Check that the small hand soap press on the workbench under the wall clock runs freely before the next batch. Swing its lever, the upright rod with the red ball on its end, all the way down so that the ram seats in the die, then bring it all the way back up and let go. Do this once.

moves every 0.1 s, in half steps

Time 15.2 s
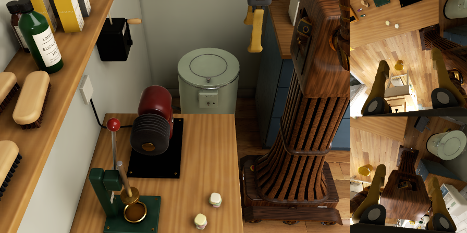C546 R555617510500600500508500600100e613586558 L537610413500600500507500600100e603585445

R506500502 L508502503
L506498502 E501510
E505534
E508561
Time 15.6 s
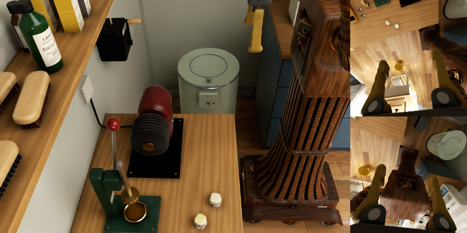C546 R555617510500600500508500600100e613586558 L537610413500600500507500600100e603585445

R506502502 E510577
E509570
hold
hold
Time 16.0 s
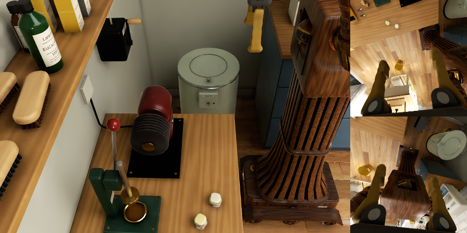C546 R555617510500600500508500600100e613586558 L537610413500600500507500600100e603585445

hold
hold
hold
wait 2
L496508499499498512462
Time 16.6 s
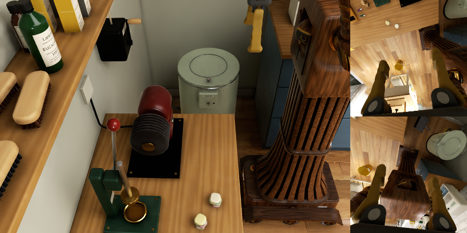C546 R555617510500600500508500600100e613586558 L537610413500600500507500600100e603585445

L481518495496496522500
L457532487494494534500
L436544481494492541500
L418554475493490545500
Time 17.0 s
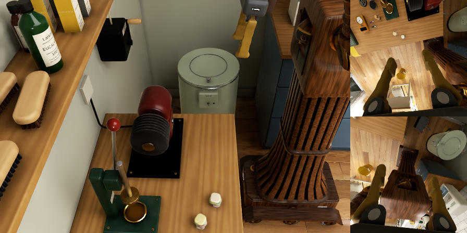C546 R555617510500600500508500600100e613586558 L528616410481598497503504600062e607583447

L408560472493490548500
L406560471492490549500
L408558472492490549500
L409558470492490549500
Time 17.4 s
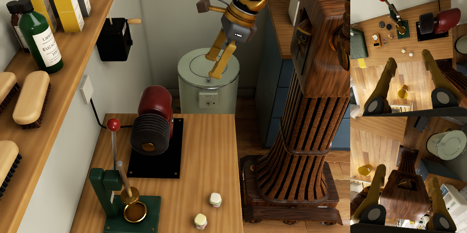C546 R555617510500600500508500600100e613586558 L511626405455589491496508600062e608583447

L406558471492490549500
L405556469492490549500
L406554468492490549500
L408552469492490549500
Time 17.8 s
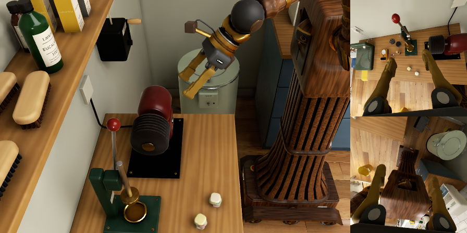C546 R555617510500600500508500600100e613586558 L494636400433572484488510599062e605585443

L409552467492490549500
L407550466492490549500
L406548465492490549500
L406546465492490549500
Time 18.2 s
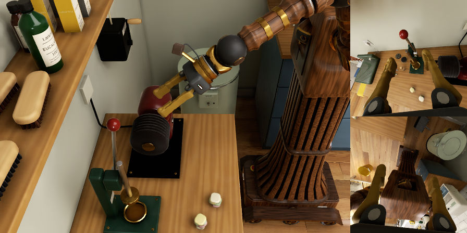C546 R555617510500600500508500600100e613586558 L477645395416550477479510597062e598591433

L406540465492490549500
L414532464492490549500
L426524465492490547500
L448512470494492541500e425620450
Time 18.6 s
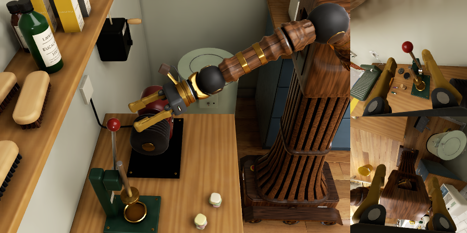C546 R555617510500600500508500600100e613586558 L461651390407524471472507596062e588606418

R506500502 L467504477496494532500e438600470
L487498485497496520500e450574489
hold
L505496496499498504500
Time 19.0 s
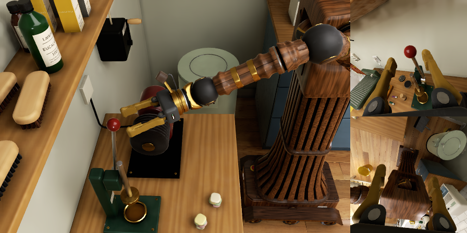C546 R555617510500600500508500600100e613587558 L457651388406513469469505595062e585616412

hold
hold
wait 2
L508498499
L511498499
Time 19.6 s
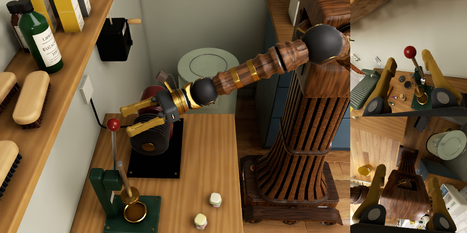C546 R555617510500600500508500600100e613587558 L457651388406513468469505595062e585616412

hold
L511496496
hold
hold
hold
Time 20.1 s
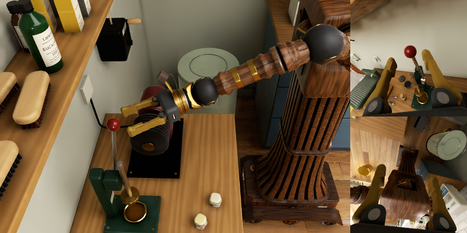C546 R555617510500600500508500600100e613587558 L457651388406513468469505595062e585616411

L488498493
L467500487
L452504483
L451506482
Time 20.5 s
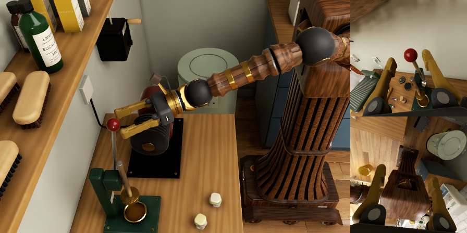C546 R555617510500600500508500600100e613587558 L452651386406513468469505595062e580620414

L464506485500500500500
L480502490
hold
hold
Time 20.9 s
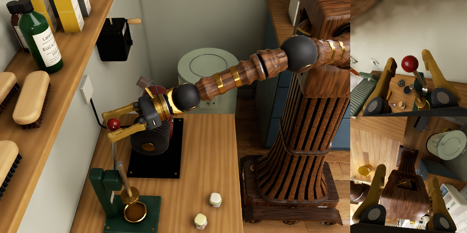C546 R555617510500600500508500600100e613587558 L445652385406513469469505595062e574626417

hold
L514502495500498500460
L514502495500498500460
L514502495500498500460
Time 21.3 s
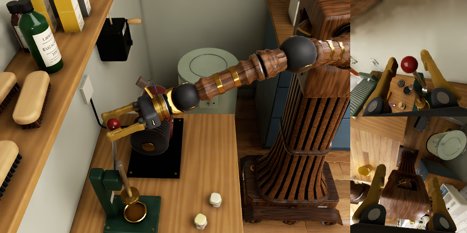C546 R555617510500600500508500600100e613587558 L445652385406513469469505595049e574627417

L515500494500498500460
L515500494500498500470
L516500492
L519500492
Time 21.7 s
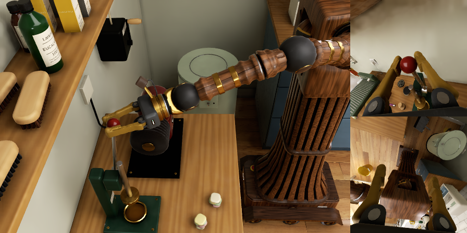C546 R555617510500600500508500600100e613587558 L444652385406513469469505595028e574627417

L529502492504498498500
L547504491508498496500
L580516488517498491500
L608528488525500487500
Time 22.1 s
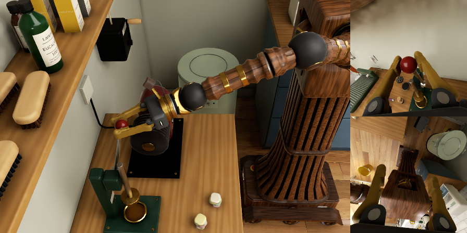C546 R555617510500600500508500600100e613587558 L452654385406517470469500595028e579622414

L624548487529504485500
L628562488531506483500
L624578490532510482500
L616592491532514482500
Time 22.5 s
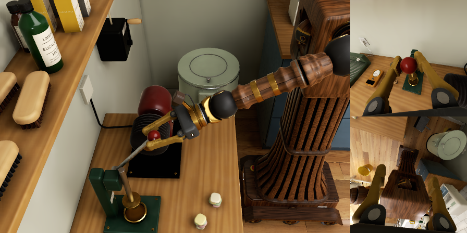C546 R555617510500600500508500600100e613587558 L471666384407531479473485595028e595617401

L606602494529518482500
L595610495526520482500
L581618497523522483500
L568622500521526483500
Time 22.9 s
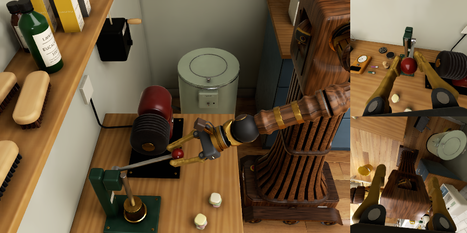C546 R555617509500600500508500600100e613587558 L485686383409541497484471594028e608629387

L554620502518526483500
L540612503512526484500
L528594504508522486500
L520576503506518489500
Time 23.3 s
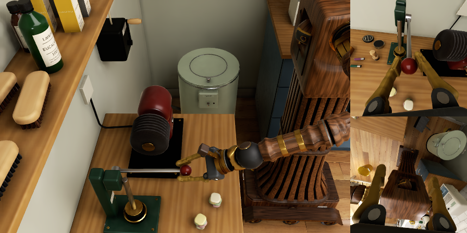C546 R555617509500600500508500600100e613587558 L488705384413547514496465593028e610646382

L516554502505512491500
L514536501
L516518499501504496500
hold
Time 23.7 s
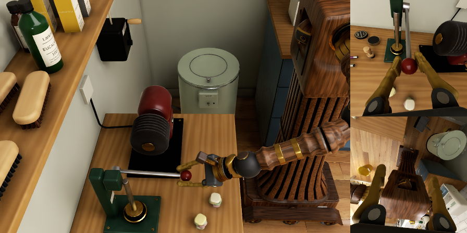C546 R555617510500600500508500600100e613587558 L488710384415549519499463593028e608652382

L516506499
hold
hold
L518486499498496499500
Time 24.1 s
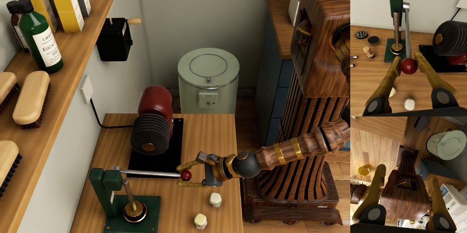C546 R555617510500600500508500600100e613587558 L488710384415549519499463593028e608652382

L520464497497490500500
L518424496494482505500
L514388495490474510500
L499366494485472513500
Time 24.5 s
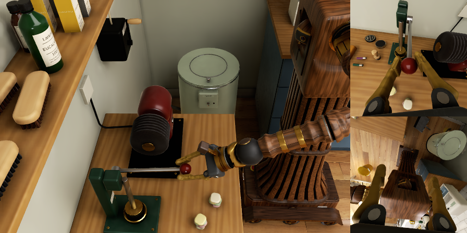C546 R555617510500600500508500600100e613587557 L488699384412547507490466594028e610643382

L484358495481472515500
L465360496477474517500
L447364497474476518500e412418581
L431374497471478518500
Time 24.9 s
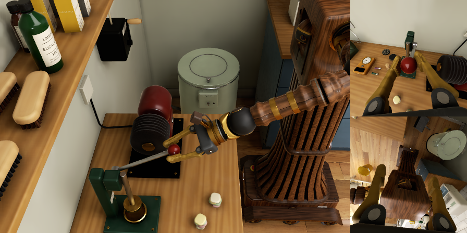C546 R555617510500600500508500600100e613587558 L480676383409539487477477595028e605623391

L418382498471482518500
L408396498468486518500
L400408499467488520500
L400424499468492518500
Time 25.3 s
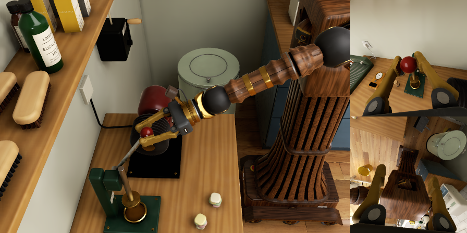C546 R555617510500600500508500600100e613586558 L463659384407526473470493595028e591615406

L406442498471494518500
L420460499476498514500
L437472497480500513500
L460484497485500509500
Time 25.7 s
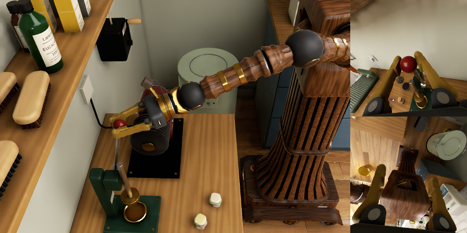C546 R555617510500600500508500600100e613586558 L447653385406516469469503595028e577622416

L478492496491500505500
hold
hold
hold
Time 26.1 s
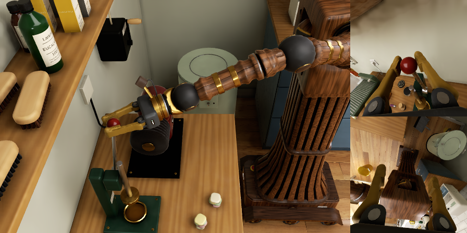C546 R555617510500600500508500600100e613586558 L444652385406512469469506595029e573627418

hold
hold
hold
L516508495501500498535
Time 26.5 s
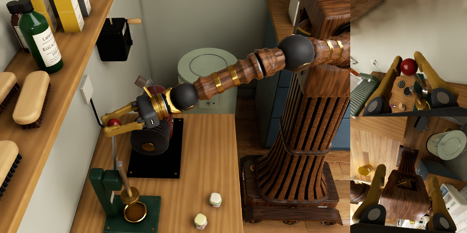C546 R555617510500600500508500600100e613586558 L444651385406512469469506595027e573627418

hold
hold
hold
hold
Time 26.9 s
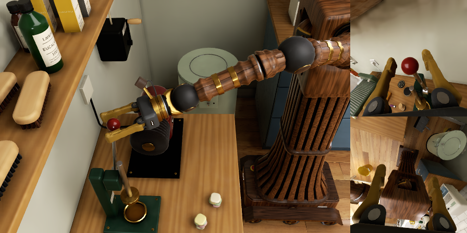C546 R555617510500600500508500600100e613586558 L444652385406512469470505595062e573627418

hold
L520500500
L532498504
L556492513
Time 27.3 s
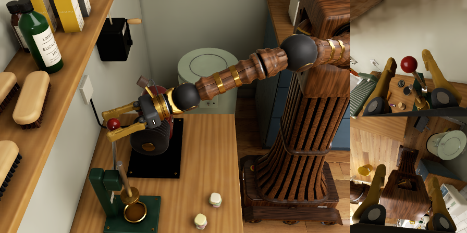C546 R555617510500600500508500600100e613586558 L446652386406512469470505595062e574625417

L587488522
L608482528
L618482533
L605484531499500502500e544462489
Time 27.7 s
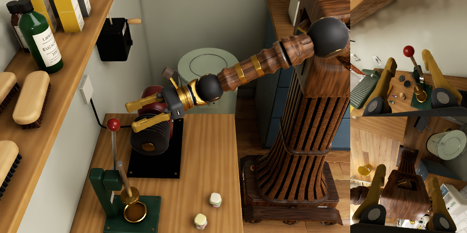C546 R555617510500600500508500600100e613586558 L463649391406512469470505595062e587612412

L583488524e526480495
L554492512e502496504
L529494505e482504514
Le468510518
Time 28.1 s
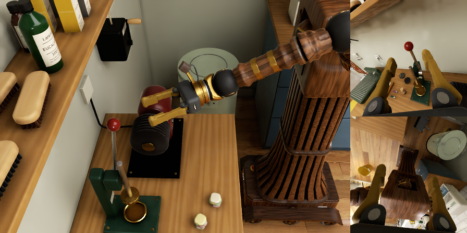C546 R555617510500600500508500600100e613587558 L471649394406512469470505595062e596607409

hold
hold
hold
hold
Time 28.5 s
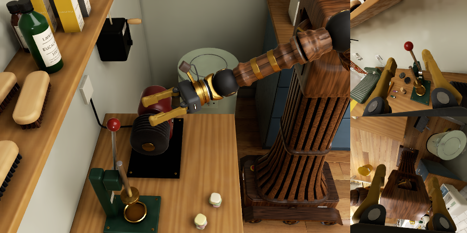C546 R555617510500600500508500600100e613586558 L471649394406512469470505595062e596607409

hold
L507494498
hold
hold
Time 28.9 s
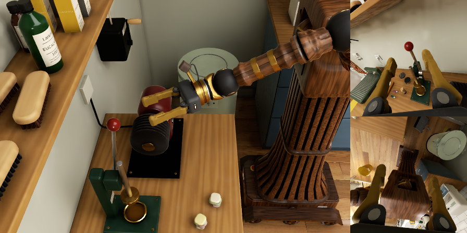C546 R555617510500600500508500600100e613586558 L471648394406512469470505595062e596607409

hold
hold
hold
hold
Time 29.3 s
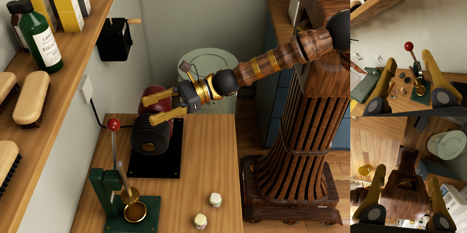C546 R555617510500600500508500600100e613586558 L471648394406512469470506595062e596607409

hold
hold
hold
hold
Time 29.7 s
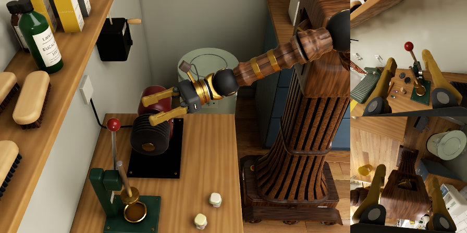C546 R555617510500600500508500600100e613586558 L471648394406512469470506595062e596607409

hold
hold
hold
hold
